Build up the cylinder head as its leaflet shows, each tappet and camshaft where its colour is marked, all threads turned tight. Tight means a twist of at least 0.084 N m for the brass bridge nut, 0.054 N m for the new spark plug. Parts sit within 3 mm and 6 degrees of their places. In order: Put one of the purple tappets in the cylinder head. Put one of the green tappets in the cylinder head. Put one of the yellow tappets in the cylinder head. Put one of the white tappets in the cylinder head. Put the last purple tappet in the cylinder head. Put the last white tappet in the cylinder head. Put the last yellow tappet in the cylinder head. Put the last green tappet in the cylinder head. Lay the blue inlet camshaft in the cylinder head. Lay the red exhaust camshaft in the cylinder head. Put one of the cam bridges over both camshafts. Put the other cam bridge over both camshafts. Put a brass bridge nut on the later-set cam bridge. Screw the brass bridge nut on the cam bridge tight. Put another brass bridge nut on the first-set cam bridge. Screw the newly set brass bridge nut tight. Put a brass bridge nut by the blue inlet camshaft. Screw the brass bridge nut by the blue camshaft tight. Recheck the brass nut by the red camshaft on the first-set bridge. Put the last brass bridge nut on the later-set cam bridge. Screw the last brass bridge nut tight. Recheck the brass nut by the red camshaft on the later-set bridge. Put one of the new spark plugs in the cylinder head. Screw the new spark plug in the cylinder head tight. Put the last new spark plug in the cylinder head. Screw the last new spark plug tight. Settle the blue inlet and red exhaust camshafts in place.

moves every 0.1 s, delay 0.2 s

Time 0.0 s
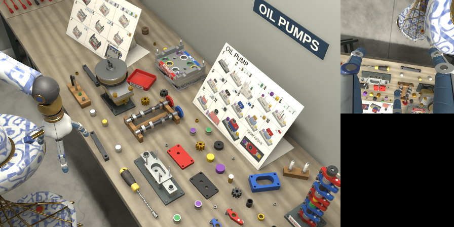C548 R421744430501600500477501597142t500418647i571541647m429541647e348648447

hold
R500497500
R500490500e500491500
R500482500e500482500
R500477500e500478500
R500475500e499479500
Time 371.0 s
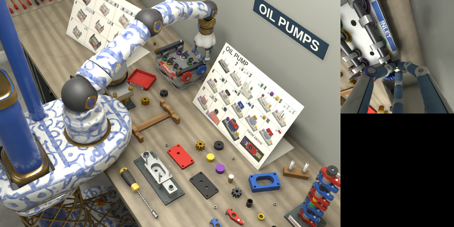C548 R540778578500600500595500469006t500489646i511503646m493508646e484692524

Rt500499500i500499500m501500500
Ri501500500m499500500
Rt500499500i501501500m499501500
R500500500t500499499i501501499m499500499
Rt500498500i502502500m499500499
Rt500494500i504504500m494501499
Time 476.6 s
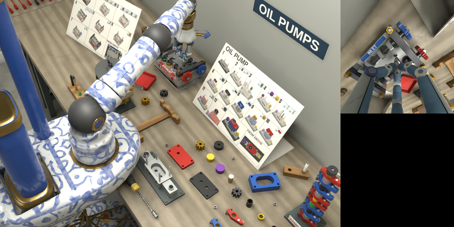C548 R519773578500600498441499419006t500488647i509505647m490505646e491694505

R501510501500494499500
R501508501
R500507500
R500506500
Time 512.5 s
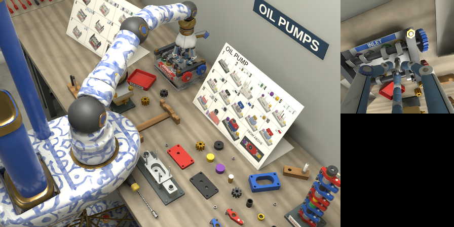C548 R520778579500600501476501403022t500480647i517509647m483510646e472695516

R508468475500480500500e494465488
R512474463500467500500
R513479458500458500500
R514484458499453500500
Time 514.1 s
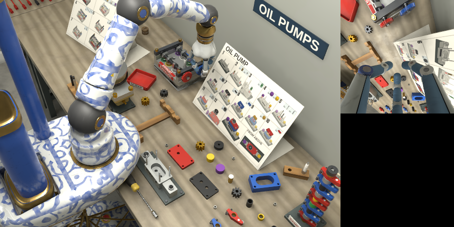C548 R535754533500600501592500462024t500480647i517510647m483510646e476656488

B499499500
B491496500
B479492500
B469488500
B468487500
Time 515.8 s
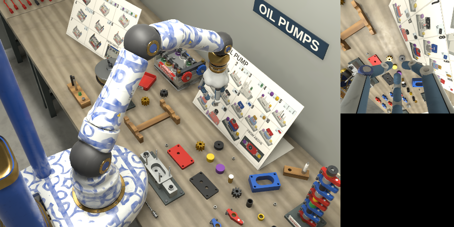C548 R545754493500600501592500461024t500480647i517510647m483510646e485656450

B500469499
B500480500
B500491500
B504492500
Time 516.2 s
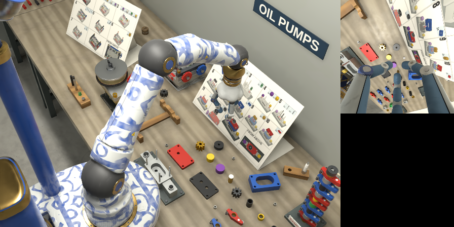C548 R555754479500600501592500461024t500480647i517510647m483510646e495656435

B512483500
B521470500
B528461500
B531457500
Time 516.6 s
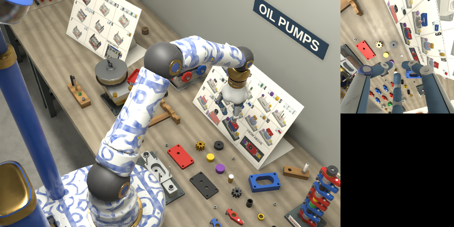C548 R561754476500600500592500461024t500480647i517510647m483510646e500656432

B530458500
B527462500
B521471500
B512484500
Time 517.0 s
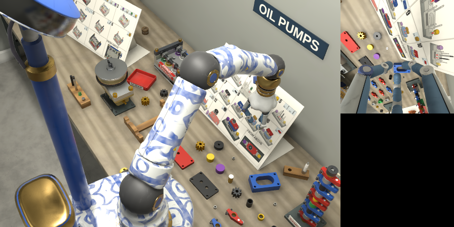C548 R583754467500600501592500461024t500480647i517510647m483510646e521656424

hold
hold
hold
hold
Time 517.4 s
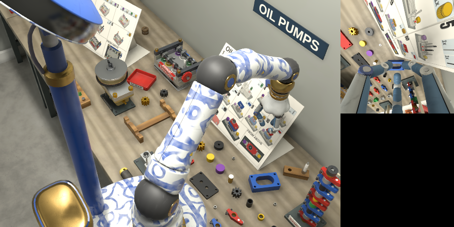C548 R589754465500600501592500461024t500480647i517510647m483510646e531656420

hold
hold
R501501493500499500500
R503502485500497500500
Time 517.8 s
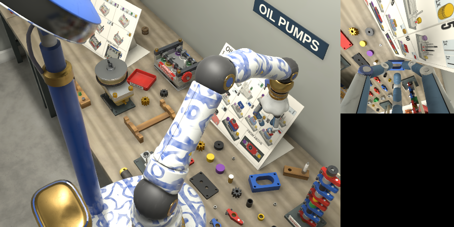C548 R589754465500600500592500461024t500480647i517510647m483510646e530656420

R508504475500490500500
R513506468500482500500
R520509466500472500500
R526511467500462500500
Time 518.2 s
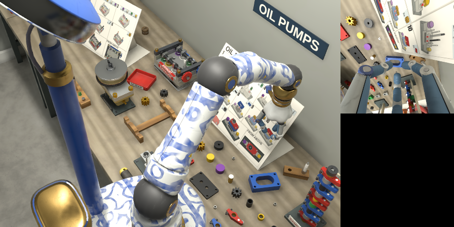C548 R592755457500600500596500472024t500480647i517510647m483510646e532654417

R532512474500457500500
R535513481500455500500
R538515490500455500500
R541516498501457499500
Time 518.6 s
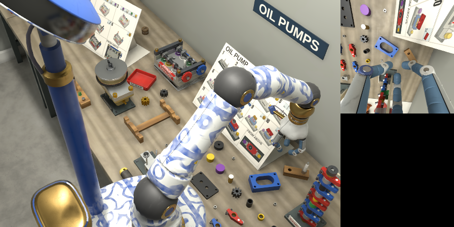C548 R604760444500600500596500529024t500480647i517510647m483510646e541655410

R539517505501464499500
R534517509500472499500
R525516510500482499500
R516514508500491499500
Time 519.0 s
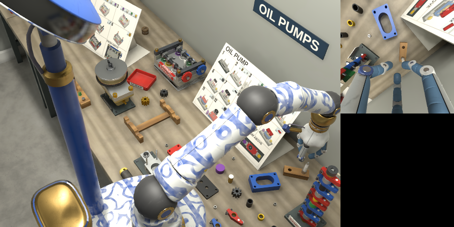C548 R621768443500600500562500578024t500480647i517510647m483510646e555668407

R508510504
R502506502
R500502501501500500500
hold
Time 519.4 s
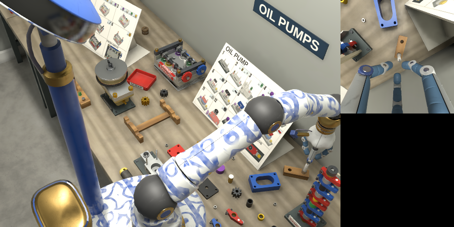C548 R628773446500600500552500585024t500480647i517510647m483510646e562678409

hold
hold
hold
R501505501
R501510502
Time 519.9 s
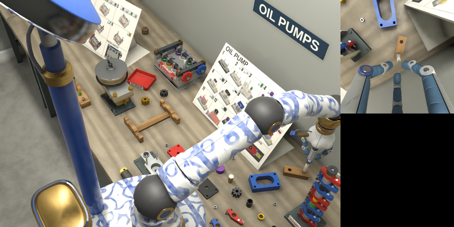C548 R627774446500600501552499585024t500480647i517510647m483510646e562679409

R502516503
R502520503
R502520503
R501517502
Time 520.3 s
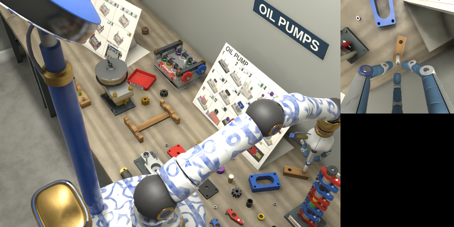C548 R628779447500600500552500585024t500480647i517510647m483510646e563682410

R500515500
R500513500
R500510500
R500505500
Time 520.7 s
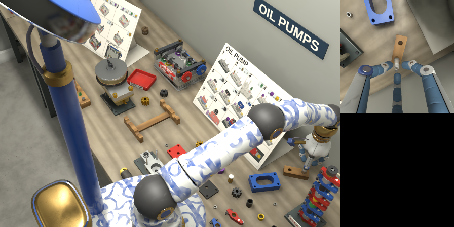C548 R628787448500600500552500585024t500480647i517510647m483510646e565687411

hold
hold
R500500500
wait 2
Rt500503500i497498500m502499500
Rt500505500i495497500m503498500
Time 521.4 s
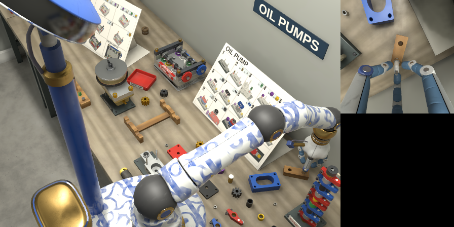C548 R629789448500600501552499585024t500480647i517510647m483510646e565689412

Rt500505500m503498500
R500500499t500505500i495497500m504498500
Rt500505500i495497500m504498500
Rt500505500i495497500m504498500
Rt500501500i497498499m504498500
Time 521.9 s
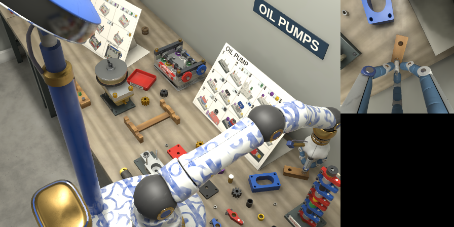C548 R628789448500600501552500585014t500485647i513507647m486508646e565689412

Ri500499499m504498500
Rt500502499i497498498m501499499
Rt500508496i490494495m506496496
Rt500512494i485492492m510494493
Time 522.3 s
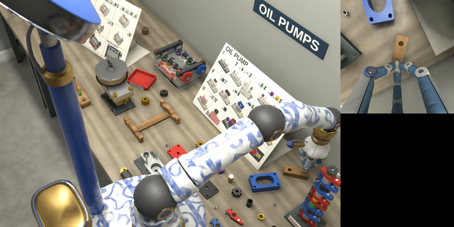C548 R628789447500600501552499585009t500487647i511506648m489506647e565689411

Rt500511495
hold
Ri488491493
hold
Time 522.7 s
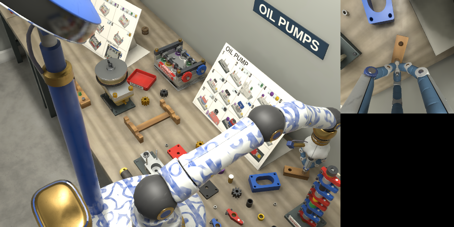C548 R629789448500600501552500585006t500489646i509506647m490506646e565689412

hold
hold
hold
hold
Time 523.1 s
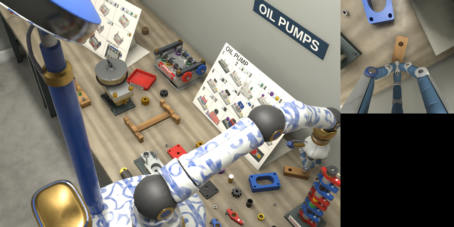C548 R629789448500600501552500585006t500489647i509506647m490506646e565689411

hold
R499492500
R498484500
R494476497500498500500
R486471494500493500500
R472470491500483500500t500511495i487490492m511494494
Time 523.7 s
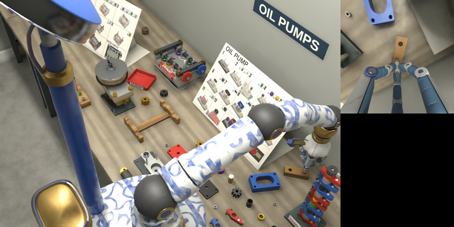C548 R628786448500600501552499585006t500489647i509506647m490506646e564686411

R460474489499472500500
R456478493499464500500t500512494i486489491m512493493
R456481500499458501500t500513493i484489489m514492492
R458484507499455501500t500514492i483488488m515492491
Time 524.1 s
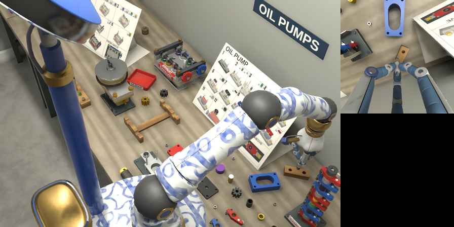C548 R617774444501600500529499596006t500489647i509506647m490506646e557669406

R460485514499454501500
R462486522499456501500m514492491
R465487528499458501500
R471488533499465501500
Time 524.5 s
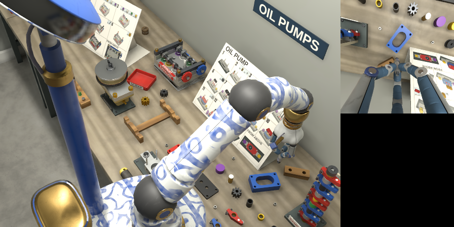C548 R598766447501600500463500593006t500489647i509506647m490506646e548657401

R477489534500475500500
R484493529500484500500t500511494i486489491m512493493
R490495521500492501500t500509495i488491492m509494494
R496498513
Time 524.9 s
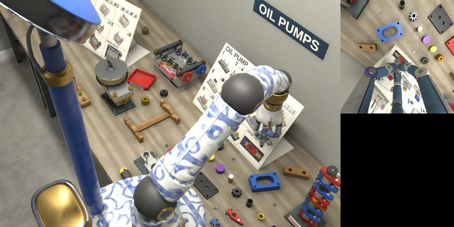C548 R585761461502600499421502561006t500489646i509506647m490506646e544655404

R499499507t500510495m509495495
Rm510495495
R500499500
hold
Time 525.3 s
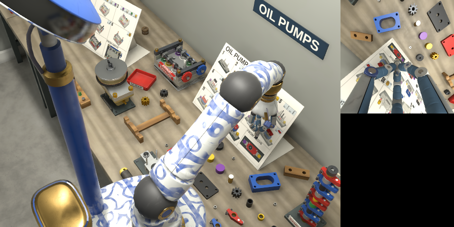C548 R582759468501600499417501555006t500489647i509506647m490506646e544657408

hold
B499502500
B495507500
B490514500
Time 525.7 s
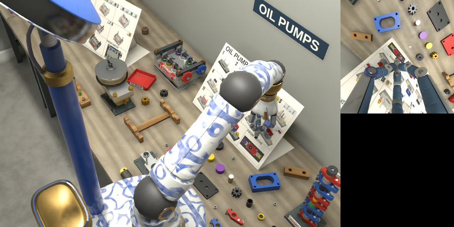C548 R582759468501600499417501555006t500489647i509506647m490506646e544657408

B485521500
B482527500
B480531500
B478533501
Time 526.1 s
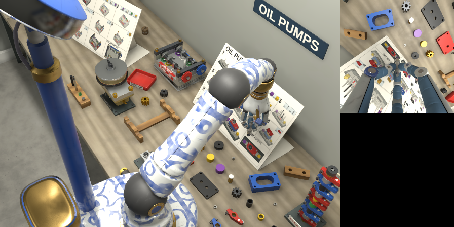C548 R574759471501600499417501556006t500489647i509506647m490506646e538657410

B478532501
B480530500
B482526500
R500500500 B486521500
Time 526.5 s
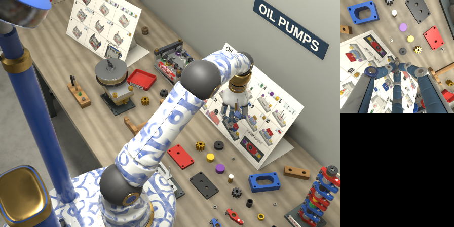C548 R558759478501600499417501555006t500489647i509506647m490506646e522657417

Ri489490493 B490514500
B495507500
B499505500
B501510500
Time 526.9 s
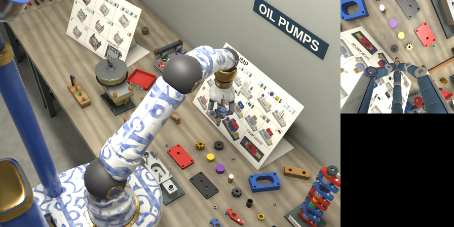C548 R548759482501600499417501555006t500489647i509505647m490506646e511656421

B500519500
B500529500
B500536500
B500542500
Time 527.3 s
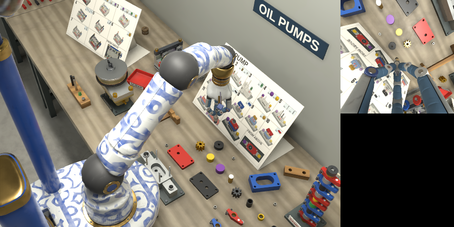C548 R545759486501600500417501555006t500489647i510505647m490506646e508657425

B499545499
B499546499
B500546500
B500543500
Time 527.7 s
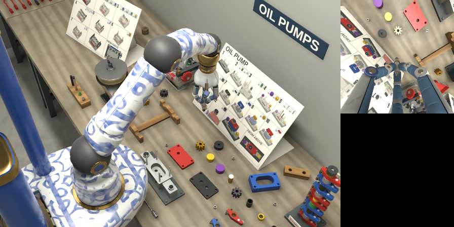C548 R535759502501600499417501556006t500489647i510505647m490506646e498657440

B500538500
B500532499
B500524499
B500515500
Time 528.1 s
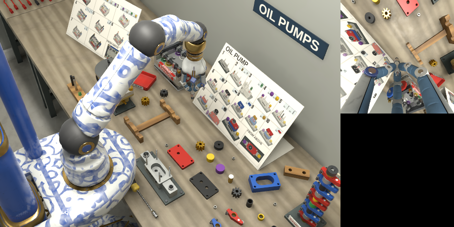C548 R525759517501600499417501556006t500489647i510505647m490506646e488657456

B500507500
B505505500
B513510500
B522517500
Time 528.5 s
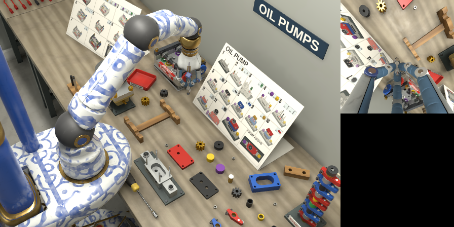C548 R522759522501600499417501556006t500489647i510505647m490506646e484657462

B529523500
B534526500
Ri488491492m509494495 B535527500
B534526500
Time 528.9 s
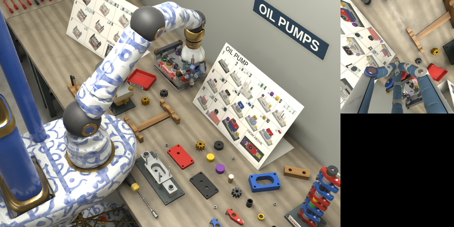C548 R526759535501600500417501556006t500489647i510505647m490506646e487656472

B530523500
B523518500
B515512500
hold
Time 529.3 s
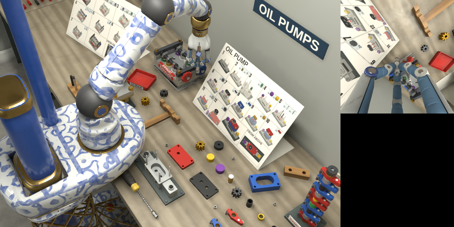C548 R532759552501600499417501556006t500489647i509505647m490506646e494657490

hold
hold
hold
hold
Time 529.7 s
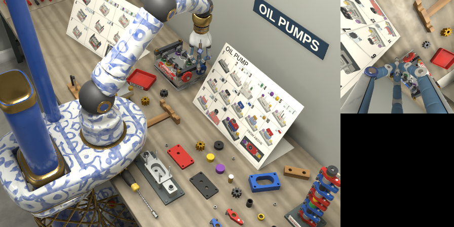C548 R533759555501600499417501556006t500489647i509505647m490506646e495657495

R499493501500499500500
R497486504500497500500
R492483513500491500500
R486484523500483500500
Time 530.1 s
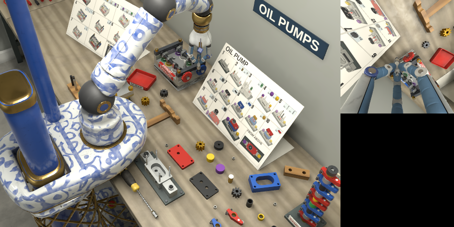C548 R533757555501600499416501555006t500489647i509505647m490506646e495656495

R482490532499472500500
R479496537499463500500
R478501537500458500500t501512494i487490491m511493493
R479504534500456501500t501513493i485489490m512492492
